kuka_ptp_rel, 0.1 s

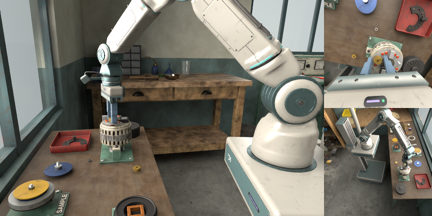R joints 7 39 -25 95 21 51 109, 559 -224 153, 1 1 -100, 50 -86 0, 33. Torso joints 524. Base. Camera 367 555 412, 2 -96 -27, -100 -2 2

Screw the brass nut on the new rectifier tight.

PTP_REL {A1 1.71, A2 -0.61, A3 2.75, A4 0.31, A5 -2.70, A6 -0.64, A7 -10.75}
